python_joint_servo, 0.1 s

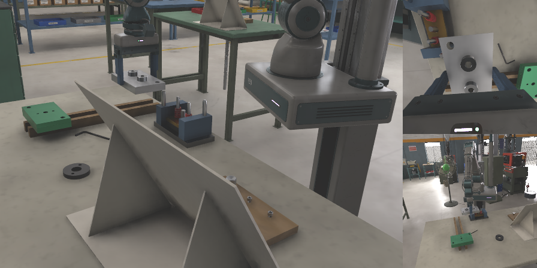R joints 10 30 8 114 -7 36 -108, 517 -28 970, 0 0 -100, 93 36 0, 90. Torso joints 591. Base. Camera 620 1087 1294, -23 -89 -40, -97 24 3
arm.servo_j([0.181, 0.516, 0.148, 1.996, -0.124, 0.632, -1.890])
arm.gripper.move(0.090)
torso.move(0.591)
base.move(0.000, 0.000, 0.000)

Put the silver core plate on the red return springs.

arm.servo_j([0.147, 0.410, 0.162, 2.171, -0.120, 0.568, -1.834])
arm.gripper.move(0.078)
